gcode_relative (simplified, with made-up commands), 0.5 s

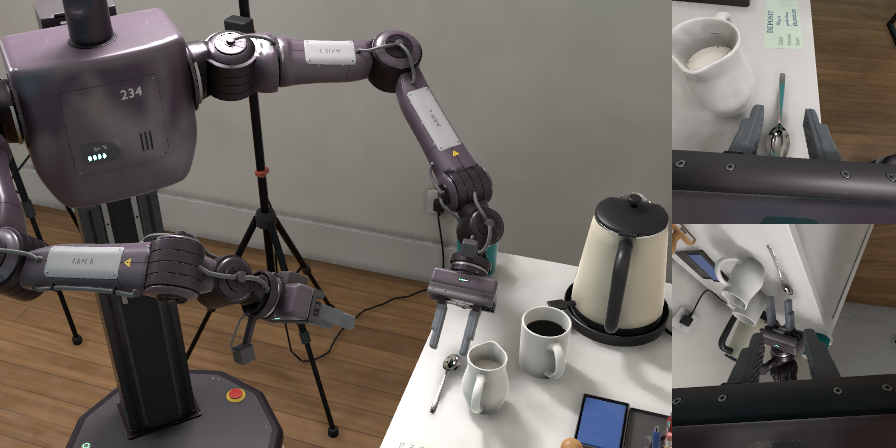R 559 210 984, 2 78 -63, -81 -36 -47, 40. L 561 409 858, 56 -59 -58, -72 -69 0, 40. Camera 1519 -176 1873, -76 31 -57, 41 91 -4

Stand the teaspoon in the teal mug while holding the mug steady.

T1 G91 G1 X0.9 Y5.1 Z-3.4
T2 G91 G1 X3.9 Y-2.1 Z-7.3 A-0.2 B0.1 C-0.4 S40.2
